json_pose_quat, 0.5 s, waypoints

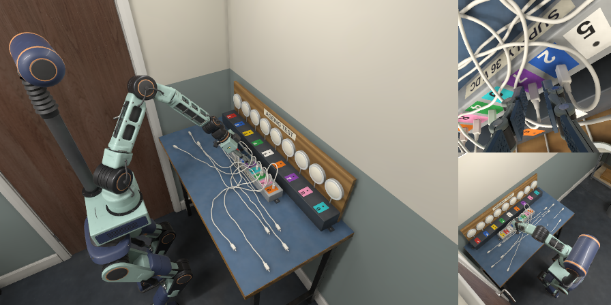R 644 15 75, 55 -31 -78, 50 87 1, 24. Base. Camera 117 -855 1024, 32 67 -66, 89 -46 -4
{"arm": {"position": [0.644, 0.015, 0.075], "rotation": [0.323, 0.246, 0.910, -0.084], "gripper": 0.024}, "base": [0.000, 0.000, 0.000]}

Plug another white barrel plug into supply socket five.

{"arm": {"position": [0.625, 0.026, 0.104], "rotation": [0.321, 0.248, 0.910, -0.084]}}
